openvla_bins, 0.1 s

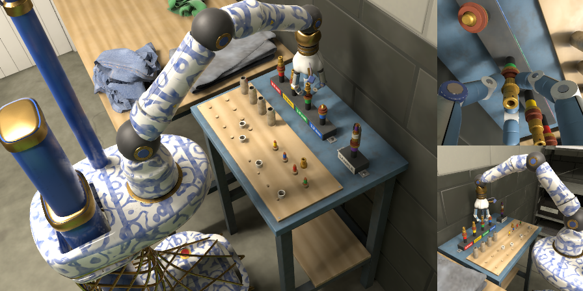R 273 -173 1452, 14 65 74, -84 -32 43, 15, tips 0 -15 146, 14 7 146, -12 9 146. Base. Camera 1101, -14 -66 -74

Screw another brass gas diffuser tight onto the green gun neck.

128 128 128 135 159 162 0 128 128 128 128 128 128 128 128 128 128 128 128
